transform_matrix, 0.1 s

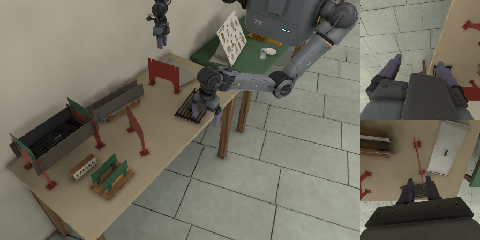R 185 -574 1069, -1 0 -100, -99 -15 1, 31. L 533 -46 1071, 0 0 -100, 0 -100 0, 94. Base. Camera 1296 405 1937, -56 -43 -71, -61 80 -1
right matrix: 0.155 -0.988 -0.006 0.185 -0.988 -0.155 0.001 -0.574 -0.002 0.006 -1.000 1.069; gripper: 0.031
left matrix: 1.000 0.000 0.000 0.533 0.000 -1.000 0.000 -0.046 0.000 0.000 -1.000 1.071; gripper: 0.094
base: 0.000 0.000 0.000

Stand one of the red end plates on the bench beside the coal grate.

right matrix: 0.154 -0.988 -0.003 0.185 -0.988 -0.154 -0.002 -0.574 0.001 0.004 -1.000 1.019
